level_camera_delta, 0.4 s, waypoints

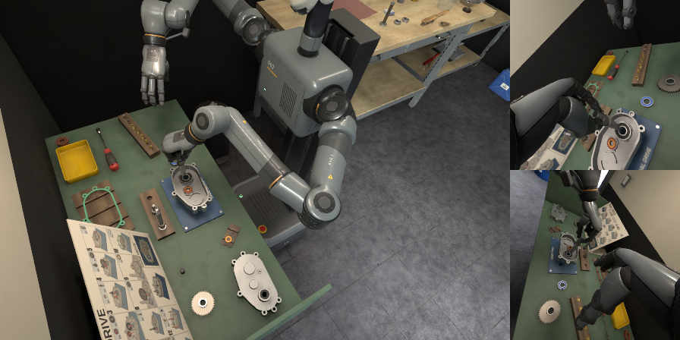R -233 700 782, -1 100 0, -6 0 -100, 96, tips 17 -13 122, 29 106 123, 6 107 125, -18 107 121. L -156 778 575, 0 100 2, 100 0 1, 1, tips 16 -34 123, 25 -59 124, 6 -44 64, -13 -42 57. Base. Camera 1807, 8 82 57, 99 -10 0

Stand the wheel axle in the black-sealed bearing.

R500500500t500500500i500500500m500500500r500500500 L508503504500499500499t504486496i499513495m500499499r500499500 B500500500
